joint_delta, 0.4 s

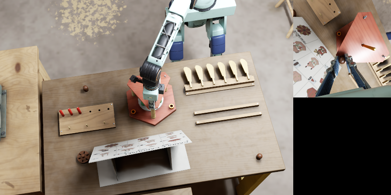R joints 30 48 -5 57 4 74 74, 574 -339 184, 1 0 -100, -95 30 -1, 23. Torso joints 394. Base. Camera 1282 -407 1747, -43 3 -90, 15 99 -4

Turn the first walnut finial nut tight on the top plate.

R461506415501568504967477 B500500500
